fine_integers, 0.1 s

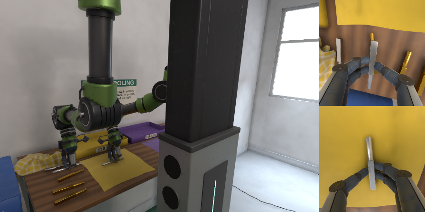R 399 12 859, 0 0 -100, 100 0 0, 12, tips 0 -15 145, 12 14 147, -12 13 147. L 397 234 897, 17 1 -99, -99 0 -17, 7, tips 0 13 144, 12 -12 146, -12 -12 146. Base. Camera -428 457 1344, 73 -66 -21, -66 -75 4
39882,1186,85850,-22164,-22244,25,1175,0,-1549,14533,1151,1353,14714,-1152,1319,14720,39731,23430,89715,-21360,21244,-1750,739,0,1273,14407,1152,-1174,14587,-1151,-1179,14595,0,0,0

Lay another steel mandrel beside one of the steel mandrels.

39906,1170,85988,-22163,-22243,28,1771,0,-1849,14433,1151,1753,14614,-1152,1719,14620,39726,23425,89771,-21359,21244,-1749,0,0,-654,13488,1152,784,13615,-1151,780,13621,20,10,-1
